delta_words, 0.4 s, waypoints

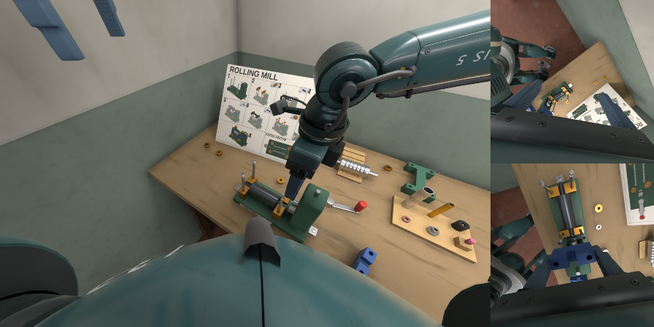R 117 286 215, -1 100 0, 56 0 83, 76. L -196 46 266, 0 100 0, -11 0 99, 110. Base. Head 4 48. Camera 473, 0 74 67, 100 0 0

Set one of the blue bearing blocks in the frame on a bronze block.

R left 12 down 11 away 9 tipright 1 close 11 L right 0 B500500500 E500499
